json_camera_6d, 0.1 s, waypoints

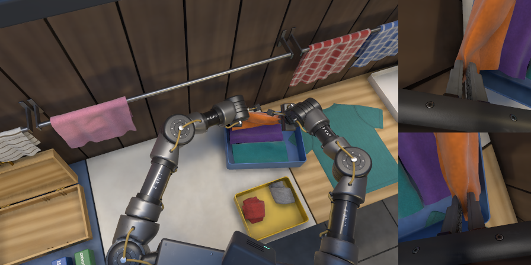R 364 -59 1311, -2 4 100, -4 -100 4, 10. L 159 -82 1301, 10 -5 99, 4 100 5, 8. Camera 1284, 0 -42 -91
{"right": {"position": [0.364, -0.059, 1.311], "rotation": [-0.999, 0.040, -0.024, -0.041, -0.999, 0.036], "gripper": 0.010}, "left": {"position": [0.159, -0.082, 1.301], "rotation": [0.994, -0.032, -0.102, 0.037, 0.998, 0.046], "gripper": 0.008}}

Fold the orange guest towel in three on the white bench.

{"right": {"position": [0.363, -0.060, 1.314], "rotation": [-0.999, 0.041, -0.023, -0.041, -0.999, 0.023], "gripper": 0.006}, "left": {"position": [0.158, -0.086, 1.305], "rotation": [0.994, -0.029, -0.101, 0.035, 0.998, 0.060], "gripper": 0.005}}
